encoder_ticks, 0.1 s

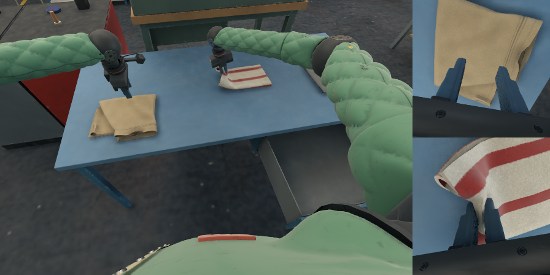R joints 75 30 -92 63 71 -83 37, 973 -293 850, 0 -24 -97, -1 -97 24, 10. L joints 86 45 -96 112 71 -77 -22, 763 162 999, 22 0 -98, -98 2 -22, 41. Torso joints 766. Base. Head -12 55. Camera 138 -14 1513, 55 -12 -83, -21 -98 0
2906,2392,996,2766,2858,1100,2466,10,3024,2564,951,3317,2859,1166,1798,41,766,0,0,2048,1912,2674

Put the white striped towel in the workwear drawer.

2918,2402,1006,2778,2865,1077,2464,0,3023,2563,950,3317,2859,1167,1798,41,766,0,0,2048,1912,2674
